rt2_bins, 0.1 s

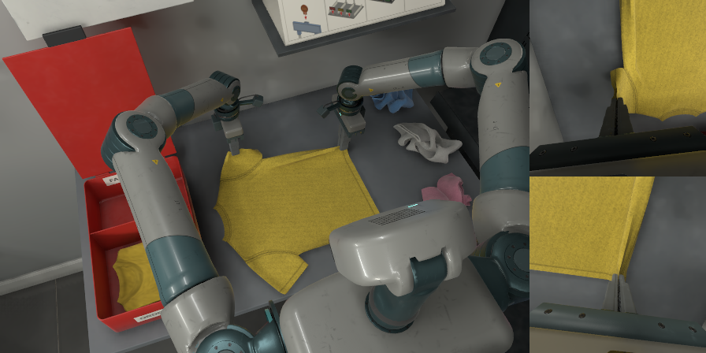R 652 -227 41, 0 1 -100, 100 0 0, 2. L 719 94 78, 1 0 -100, -100 0 -1, 2. Base. Camera -77 187 1126, 54 -12 -83, -30 -95 -6

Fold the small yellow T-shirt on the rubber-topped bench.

0 126 128 130 128 128 128 255 120 128 132 128 128 128 253 128 128 128
